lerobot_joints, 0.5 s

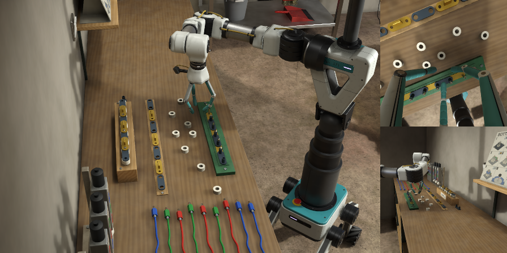R joints 92 84 -72 110 -87 109 33, 394 -419 100, -7 -5 -100, -99 12 7, 41, tips 0 -27 200, 24 13 200, -23 13 200. Torso joints 274. Base. Camera 1627 476 1185, -63 -48 -61, -60 80 0
{"j1.pos": 92.1, "j2.pos": 84.4, "j3.pos": -71.8, "j4.pos": 110.3, "j5.pos": -86.6, "j6.pos": 108.8, "j7.pos": 32.8, "grip.pos": 24, "thumb_x.pos": 0.0, "thumb_y.pos": -27.0, "thumb_z.pos": 199.7, "index_x.pos": 23.8, "index_y.pos": 13.4, "index_z.pos": 199.8, "middle_x.pos": -23.1, "middle_y.pos": 13.3, "middle_z.pos": 199.7, "t1.pos": 274.4, "forward.pos": 0.0, "left.pos": 0.0, "turn_left.pos": 0.0}

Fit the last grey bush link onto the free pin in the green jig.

{"j1.pos": 89.4, "j2.pos": 90.3, "j3.pos": -69.4, "j4.pos": 88.5, "j5.pos": -91.7, "j6.pos": 106.2, "j7.pos": 20.6, "grip.pos": 23, "thumb_x.pos": 0.0, "thumb_y.pos": -26.4, "thumb_z.pos": 199.6, "index_x.pos": 23.3, "index_y.pos": 13.0, "index_z.pos": 199.8, "middle_x.pos": -23.0, "middle_y.pos": 13.3, "middle_z.pos": 199.5, "t1.pos": 274.4, "forward.pos": 0.1, "left.pos": 0.0, "turn_left.pos": 0.0}
